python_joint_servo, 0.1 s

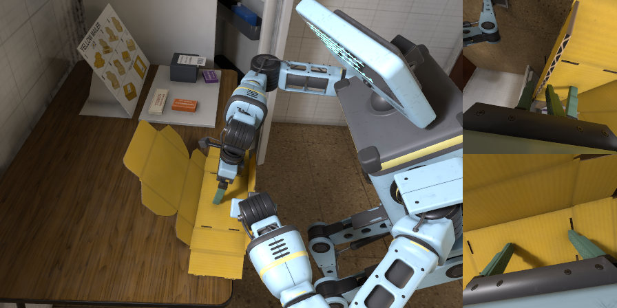R joints 123 17 -94 98 74 -84 85, 530 -24 767, 22 -1 -98, -4 -100 0, 110. L joints 95 50 -66 122 91 -62 151, 441 84 793, 0 -66 -75, 100 -3 3, 24. Torso joints 278. Base. Camera 533 767 1577, -3 -76 -65, -100 -3 8
right.servo_j([2.138, 0.296, -1.649, 1.717, 1.299, -1.466, 1.484])
right.gripper.move(0.110)
left.servo_j([1.655, 0.874, -1.157, 2.130, 1.590, -1.075, 2.636])
left.gripper.move(0.024)
torso.move(0.278)
base.move(0.000, 0.000, 0.000)

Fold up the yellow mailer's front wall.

right.servo_j([2.128, 0.295, -1.658, 1.714, 1.291, -1.456, 1.481])
left.servo_j([1.745, 0.785, -1.221, 2.098, 1.535, -1.184, 2.763])
